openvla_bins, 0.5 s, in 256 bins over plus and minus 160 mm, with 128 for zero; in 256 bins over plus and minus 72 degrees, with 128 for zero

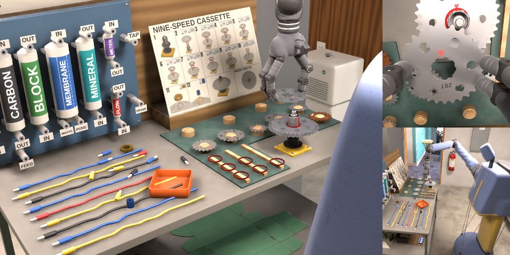R 286 -114 1514, 5 91 42, -90 22 -38, 84, tips 0 -55 177, 15 52 178, -15 52 178. Camera 1521, -5 -91 -41

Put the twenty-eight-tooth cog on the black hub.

137 165 98 129 133 130 117 128 128 128 128 128 128 128 128 128
